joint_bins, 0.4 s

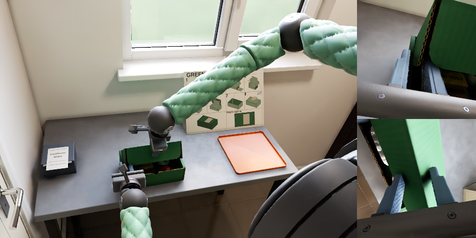R joints 83 14 -119 96 56 -67 22, 742 66 163, 35 -9 -93, 90 -24 36, 39. L joints -2 16 -17 99 0 -15 14, 763 173 101, 94 -26 -22, -26 -96 -1, 20. Torso joints 926. Base. Camera 60 447 926, 64 -45 -62, -51 -85 9

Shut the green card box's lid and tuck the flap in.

127 127 126 129 123 126 132 88 117 131 136 142 135 126 135 47 128 128 128 128
